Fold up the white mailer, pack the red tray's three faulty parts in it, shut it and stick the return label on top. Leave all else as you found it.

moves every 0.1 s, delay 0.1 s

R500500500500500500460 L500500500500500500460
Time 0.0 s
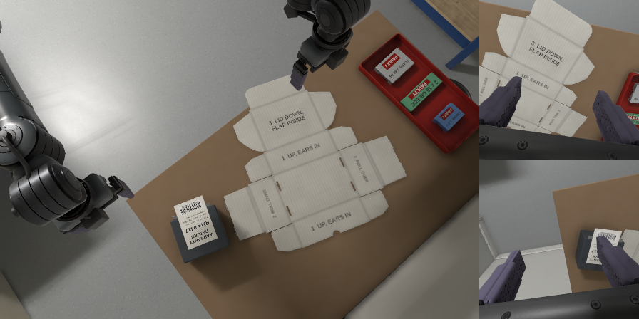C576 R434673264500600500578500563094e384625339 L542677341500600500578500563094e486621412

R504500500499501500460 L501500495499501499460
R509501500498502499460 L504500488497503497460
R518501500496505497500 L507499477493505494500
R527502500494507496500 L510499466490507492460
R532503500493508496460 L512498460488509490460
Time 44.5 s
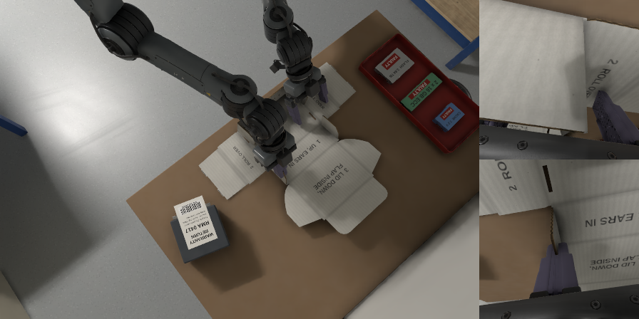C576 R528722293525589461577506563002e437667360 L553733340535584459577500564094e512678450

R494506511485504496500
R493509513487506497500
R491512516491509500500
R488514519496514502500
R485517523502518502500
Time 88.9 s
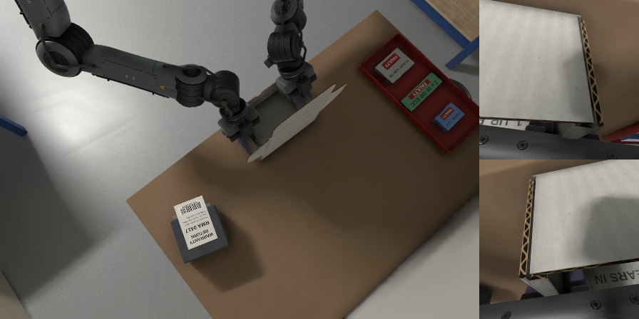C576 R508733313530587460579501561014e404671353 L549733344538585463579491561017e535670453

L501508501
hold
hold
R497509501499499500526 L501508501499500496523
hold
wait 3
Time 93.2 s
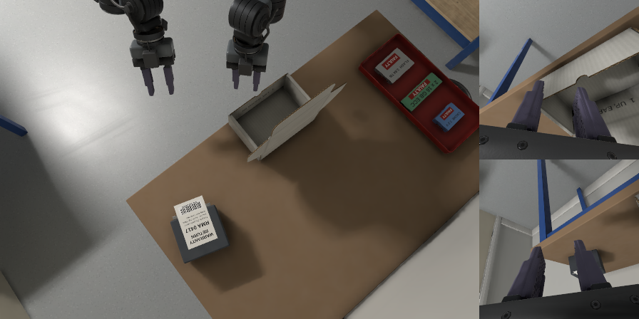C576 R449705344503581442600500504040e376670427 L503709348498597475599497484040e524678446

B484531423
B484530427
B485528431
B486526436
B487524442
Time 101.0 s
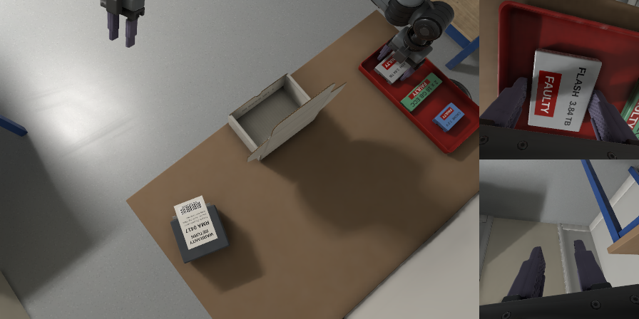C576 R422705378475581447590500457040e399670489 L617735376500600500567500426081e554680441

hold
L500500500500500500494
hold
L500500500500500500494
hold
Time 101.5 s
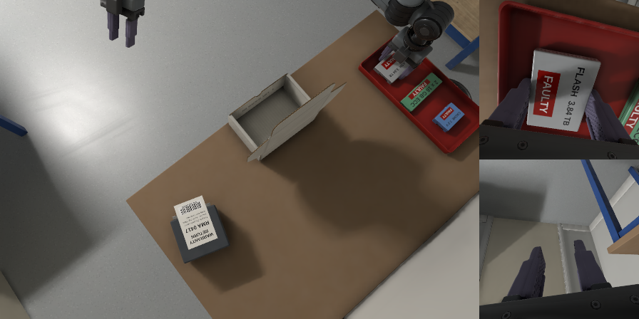C576 R422705378475581447590500457040e399670489 L617735376500600500567500426070e554680441

hold
hold
L500495500
L500486500
L499474500
L496462499
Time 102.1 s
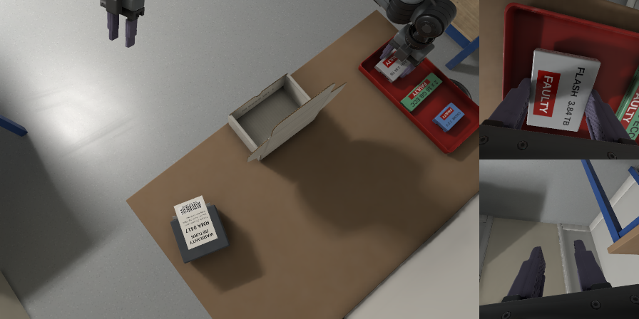C576 R422705378475581447590500457040e399670489 L616730376500600500567500426070e554680442

L487461498
L476468497500501500500
L465479496500502500500
L456488495501502500500
L450493494501502501500
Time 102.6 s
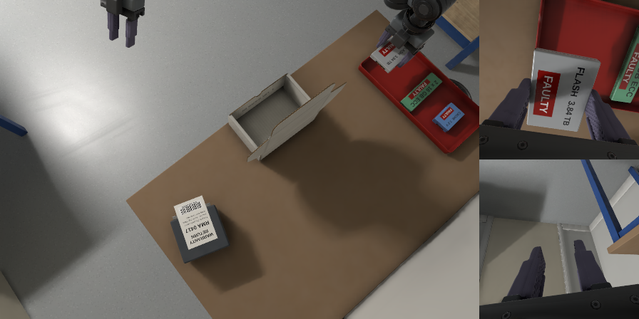C576 R422705378475581447590500457040e399670489 L604714375501600500565499424070e553680446

L448495493500502501500
L448496491499502501500
L449496488500502500500
L451497484500502500500
L453498479
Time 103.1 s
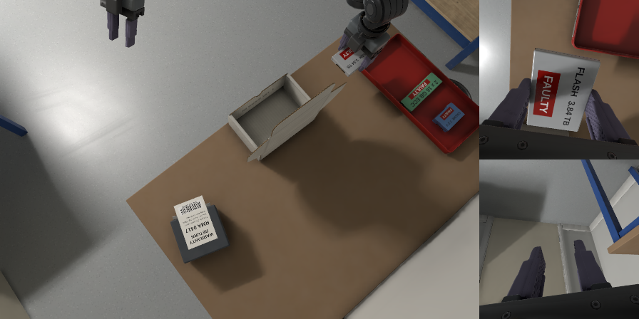C576 R422705378475581448590500457040e399670489 L576711370501600500562500422070e550680453

L454499475500501501500
L456499471
L457499469
L458500467
L459501466
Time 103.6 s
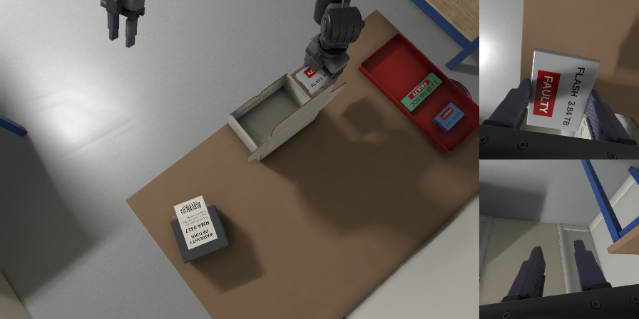C576 R422705378475581447590500457040e399670489 L551711355500600501561500421070e552680444

L459500465
L459500466
L460500468
L468500474
L478499482
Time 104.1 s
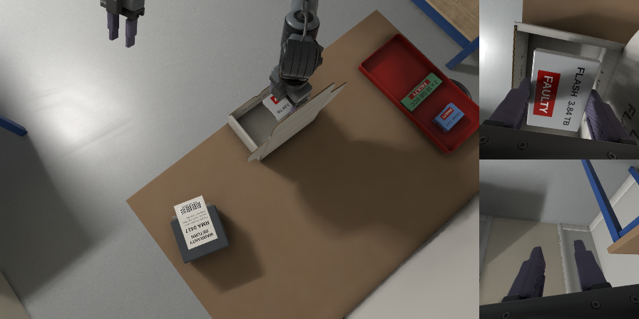C576 R422705378475581447590500457040e399670489 L529712337500600501561500421070e548678425

L488500490
L495500496
hold
hold
hold
L500509500
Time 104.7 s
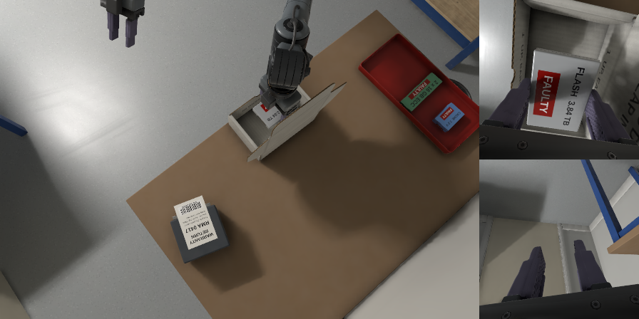C576 R422705378475581447590500457040e399670489 L524712333500600500561500421070e545676419

L500520500
L500535500
L501544500
L501539501
L500528501
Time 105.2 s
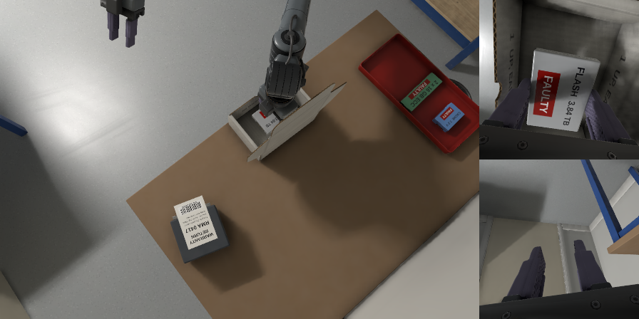C576 R422705378475581447590500457040e399670489 L524726333500600501561501421070e544676421

L500516500
L500507499
L501502499
hold
L500500500
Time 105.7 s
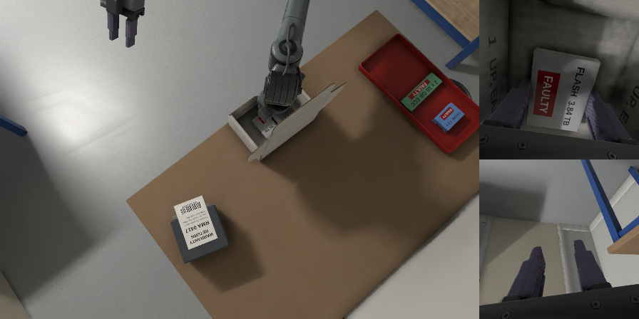C576 R422705378475581447590500457040e399670489 L524735333500600500561500421070e544677421

hold
L500500500500500500515
hold
hold
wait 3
L500498500
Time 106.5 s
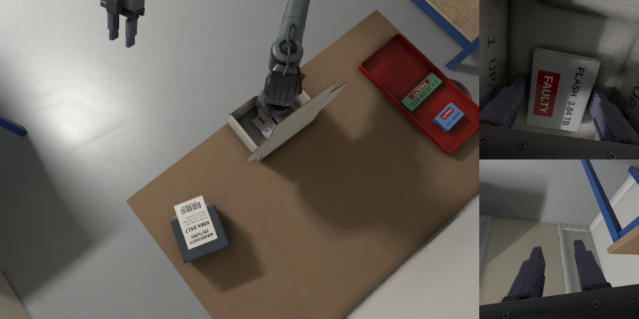C576 R422705378475581447590500457040e399670489 L524735333500600500561500421085e544677422

L500491500
L500480500
L501466501
L504457503
L511460508
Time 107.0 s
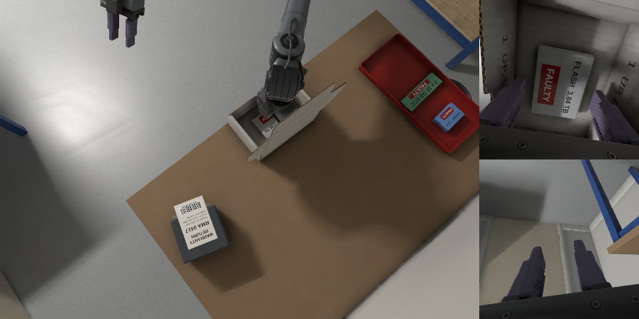C576 R422705378475581447590500457040e399670489 L524726333500600500561500421085e544677422

L519470515
L529482524e514506521
L537492531
L542498534
L542499534
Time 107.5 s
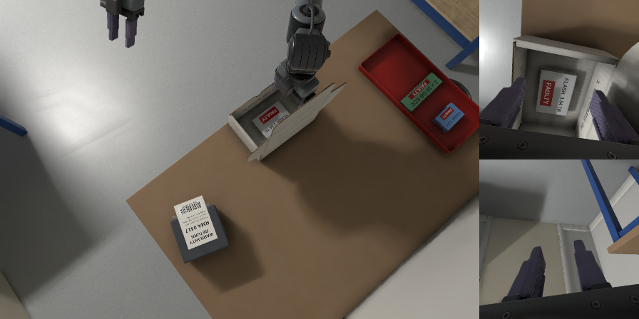C576 R422705378475581447590500457040e399670489 L537711343500600500561500421085e550679430

L542499534
L543500533
L544501530
L545501526
L546501520
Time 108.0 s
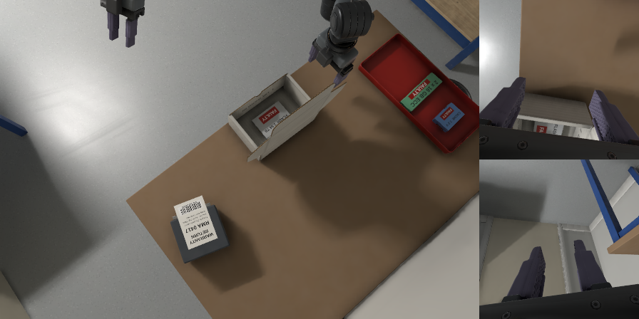C576 R422705378475581448590500457040e399670489 L561711362500600500561500421085e552680448

L548502514500499499500
L550503507500498499500
L551503501
L553504496500498500500
L554505494
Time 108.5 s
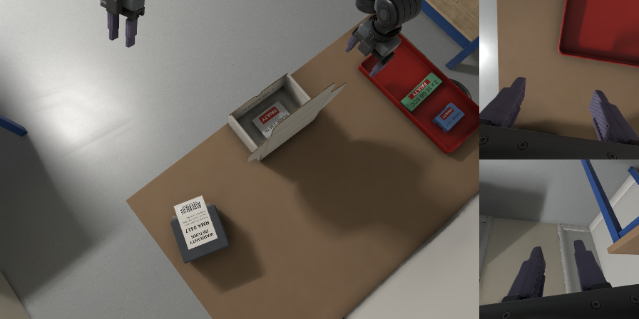C576 R422705378475581447590500457040e399670489 L588712368500600500563500422085e551680448

L554505493500498499500
L554504492500498499500
L555504492500498499500
L554504492500498499500
L552505492
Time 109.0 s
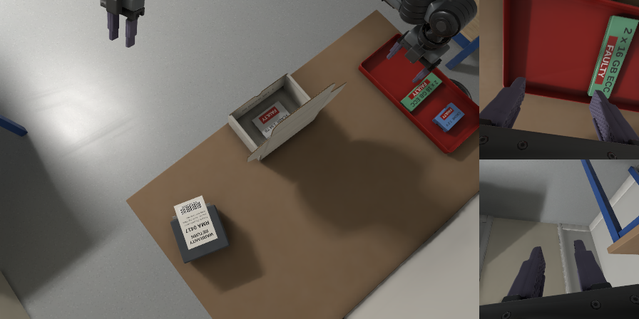C576 R422705378475581447590500457040e399670489 L617715365500600500566500424085e561679433

L549505493500498500500
L536503494
L523501496500499499500
L510501498
hold
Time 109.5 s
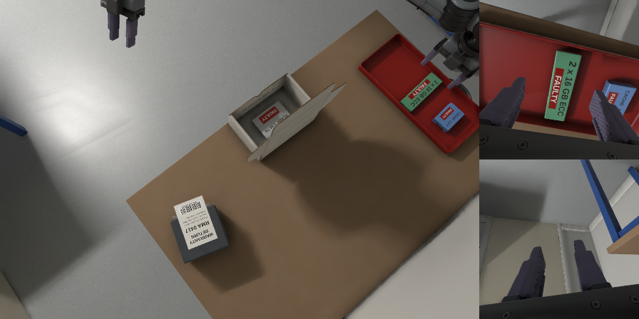C576 R422705378475581447590500457040e399670489 L640717362499600500568501426085e574673423

hold
hold
L496506496500500500494
L492514492
L487523487
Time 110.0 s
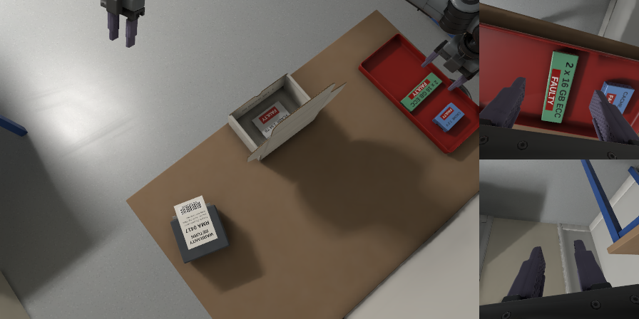C576 R422705378475581447590500457040e399670489 L639719360500600500568500426085e574673422

L485529485
L489528489500501500494
L495524495
L499516498499500500494
L500509499
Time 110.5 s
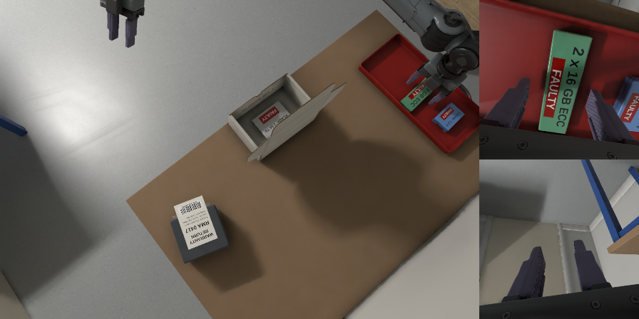C576 R422705378475581447590500457040e399670489 L634733355500600500567501426069e572673421

L500504500500500500494
hold
L500500500500500499497
hold
hold
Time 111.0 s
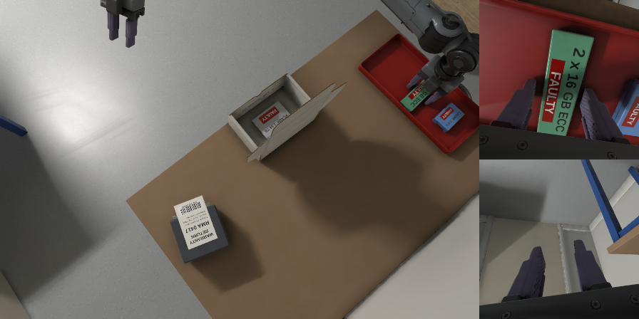C576 R422705378475581447590500457040e399670489 L634734355500600500567500426060e572673421

L500500500500500500494
hold
L500500500500500501494
hold
L500500500500500500494
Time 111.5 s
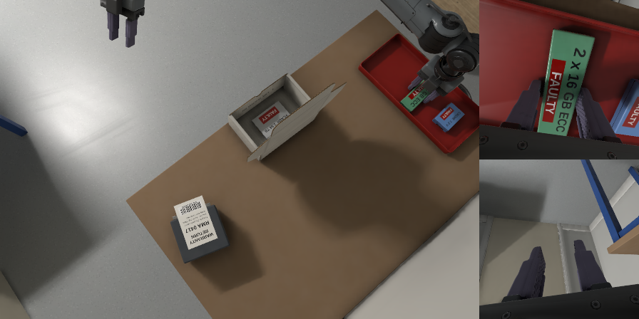C576 R422705378475581447590500457040e399670489 L634735355500600500567500426048e572673421

hold
L500500501500500500494
hold
L500499500
L500491500
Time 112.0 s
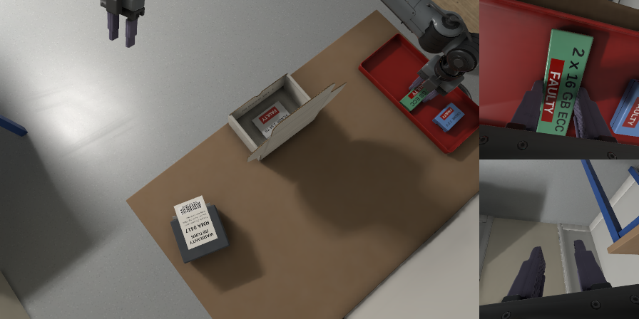C576 R422705378475581447590500457040e399670489 L634735355500600500567500426041e572673421

L500481500
L497469500
L493461501
L484465504
L474474507500501500500
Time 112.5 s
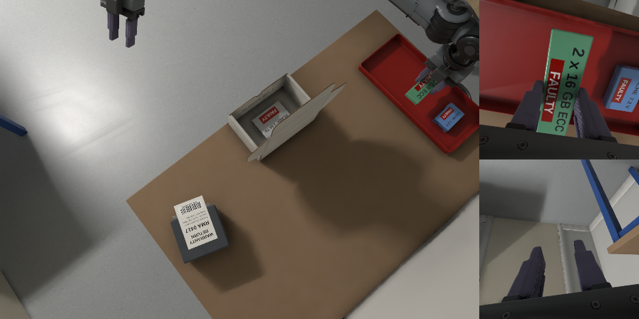C576 R422705378475581447590500457040e399670489 L632720356500600499567500426041e571674422

L462484510501502500500e484508520
L455492512e481509525
L452496512500502501500e478509527
L450497512e478507527
L450497512500501500500
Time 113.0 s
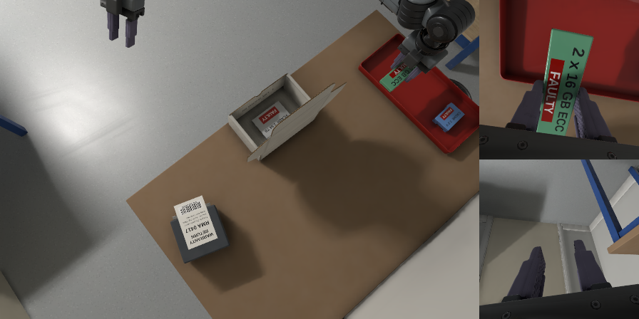C576 R422705378475581448590500457040e399670489 L609713361500600500565500424041e562679433

L450498513500502500500
L450498512
L451497509501502501500
L452497503
L453498497500501500500
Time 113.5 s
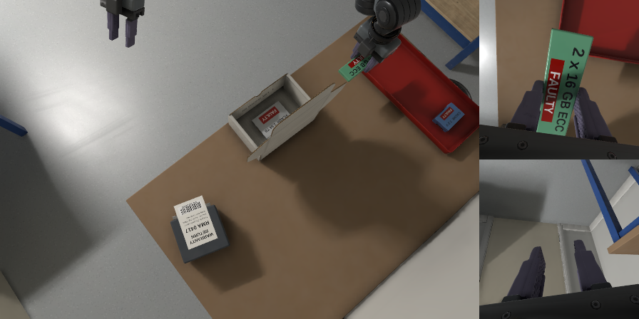C576 R422705378475581448590500457040e399670489 L582711367500600500562500422041e553680449

L454499491
L456500485500501501500
L458500477
L459500472
L459500470
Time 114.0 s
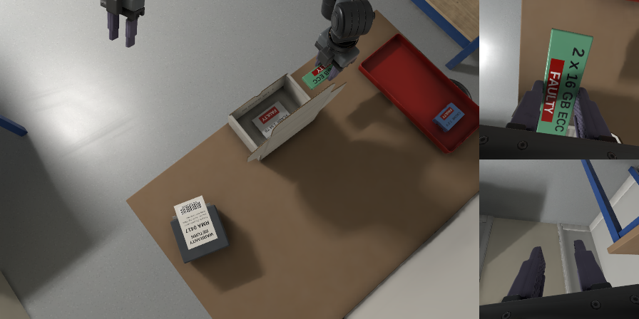C576 R422705378475581447590500457040e399670489 L557711359500600500561500421041e553680448

L460500468
L460500467
L460500467
L461501468
L464501471
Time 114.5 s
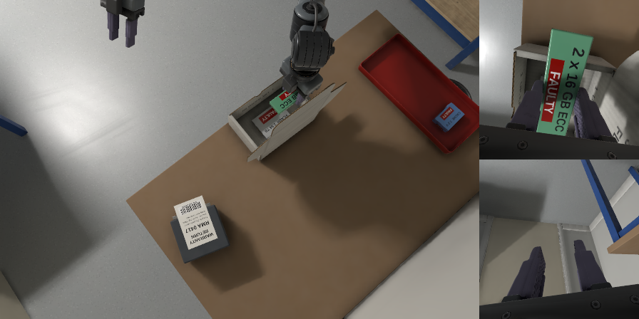C576 R422705378475581447590500457040e399670489 L535712342500600500561500421041e550679430

L473500479
L483500486
L493500494
hold
hold
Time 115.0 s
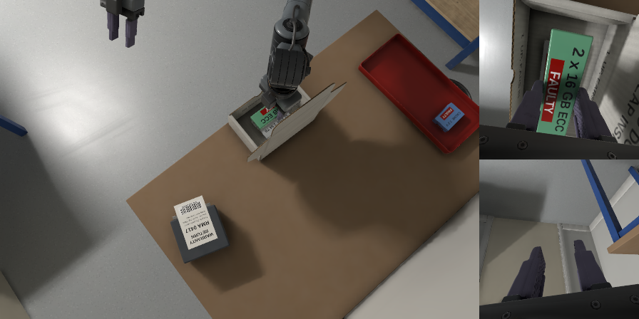C576 R422705378475581447590500457040e399670489 L524712333500600500561500421041e545676419

L500500500
L500501500
L500508500
L500517500
L500529500
L500538500
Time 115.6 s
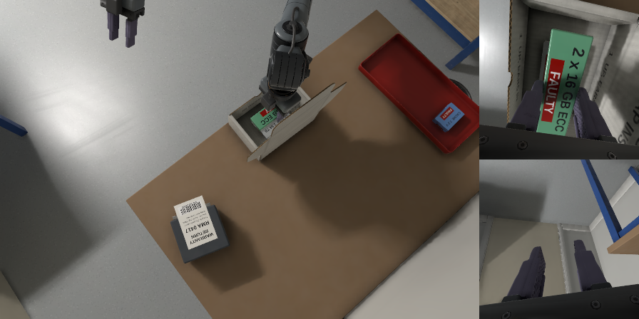C576 R422705378475581447590500457040e399670489 L524716333500600500561500421041e545676420

L500533501
L500522500
L500512499
L500506500
L500502500
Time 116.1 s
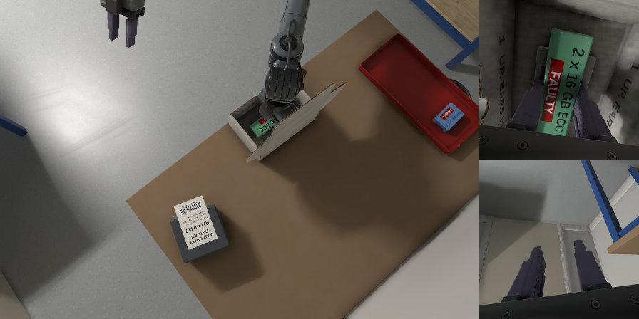C576 R422705378475581447590500457040e399670489 L524730333500600500561500421041e544677421

hold
hold
L500500500500500500515
hold
hold
hold
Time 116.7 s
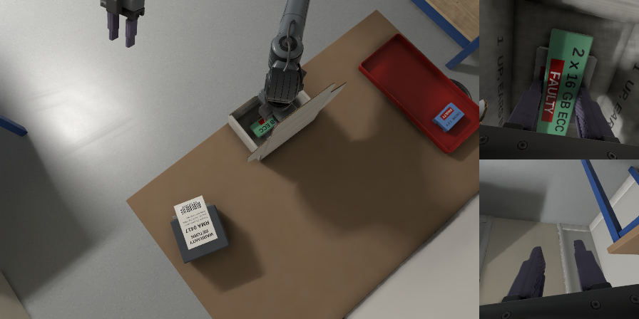C576 R422705378475581447590500457040e399670489 L524731333500600500561500421052e544677422

hold
hold
L500495500
L500486500
L502475501
L504464502
